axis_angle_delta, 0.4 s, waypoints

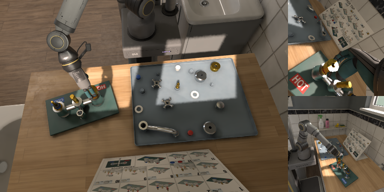R 412 -224 958, 0 0 -100, 93 36 0, 33, tips 13 15 104, 20 62 105, 6 60 104. Base. Camera 747 -16 1600, -42 0 -91, 7 100 -3

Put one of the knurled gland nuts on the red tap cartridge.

position: 0.0 0.0 -0.6; rotation: -0.65 -0.04 0.76 0.1; gripper: 1.9; thumb: 0.1 2.0 -0.4; index: -0.1 -1.1 -0.2; middle: 0.0 -0.6 -0.2
base: 0.0 0.0 0.0
